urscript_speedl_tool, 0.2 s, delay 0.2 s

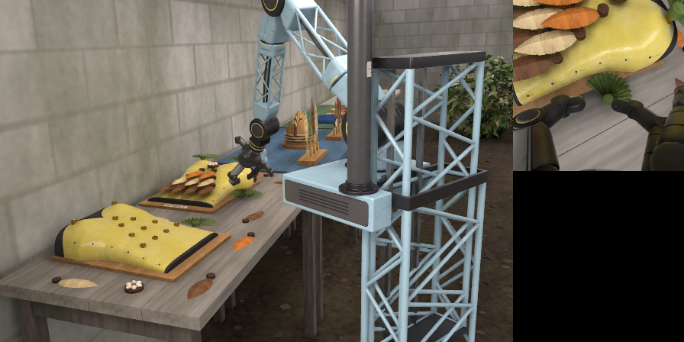R -75 519 1888, -33 82 46, 74 -8 67, 41, tips 0 -33 158, 30 124 157, 0 31 160, -30 124 157. Base. Camera 1399, -1 25 97, 100 4 0

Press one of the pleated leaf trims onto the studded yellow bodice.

speedl(in_tool([-0.003, 0.040, 0.020, -0.09, -0.03, 0.21]), a=5)
rq_move(188)
set_thumb([0.000, 0.000, 0.000])
set_index([0.000, 0.000, 0.000])
set_middle([0.000, 0.000, 0.000])
set_ring([0.000, 0.000, 0.000])
set_base([0.000, 0.000, 0.00])
